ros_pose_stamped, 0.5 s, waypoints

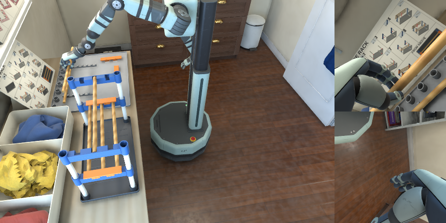R -96 -348 557, -15 -52 -84, 96 12 -25, 81, tips 13 -10 103, 18 89 104, 3 90 105, -11 90 102. L 674 180 1003, 28 3 -96, -96 -6 -28, 11, tips 12 -27 104, 20 -51 105, 5 -51 105, -8 -36 47. Base. Camera 213 1337 1854, -5 -67 -74, -100 8 0
right_pose: {position: {x: -0.0962, y: -0.3477, z: 0.5574}, orientation: {x: 0.609, y: 0.741, z: -0.260, w: 0.112}}
right_gripper: {position: 0.0806}
right_thumb: {thumb_x: 0.0125, thumb_y: -0.0104, thumb_z: 0.1033}
right_index: {index_x: 0.0177, index_y: 0.0890, index_z: 0.1043}
right_middle: {middle_x: 0.0033, middle_y: 0.0896, middle_z: 0.1053}
right_ring: {ring_x: -0.0105, ring_y: 0.0899, ring_z: 0.1022}
left_pose: {position: {x: 0.6740, y: 0.1804, z: 1.0031}, orientation: {x: -0.723, y: 0.676, z: -0.093, w: 0.107}}
left_gripper: {position: 0.0114}
left_thumb: {thumb_x: 0.0122, thumb_y: -0.0271, thumb_z: 0.1043}
left_index: {index_x: 0.0199, index_y: -0.0510, index_z: 0.1052}
left_middle: {middle_x: 0.0052, middle_y: -0.0513, middle_z: 0.1050}
left_ring: {ring_x: -0.0082, ring_y: -0.0358, ring_z: 0.0468}
base: {forward: 0.0000, left: 0.0000, turn_left: 0.000}

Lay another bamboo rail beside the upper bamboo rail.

left_pose: {position: {x: 0.6302, y: 0.3070, z: 1.1535}, orientation: {x: -0.733, y: 0.674, z: -0.059, w: 0.072}}
left_gripper: {position: 0.0000}
left_thumb: {thumb_x: 0.0134, thumb_y: -0.0382, thumb_z: 0.1009}
left_index: {index_x: 0.0191, index_y: -0.0458, index_z: 0.1036}
left_middle: {middle_x: 0.0047, middle_y: -0.0461, middle_z: 0.1024}
left_ring: {ring_x: -0.0082, ring_y: -0.0359, ring_z: 0.0467}
base: {forward: 0.0000, left: 0.0001, turn_left: 0.000}
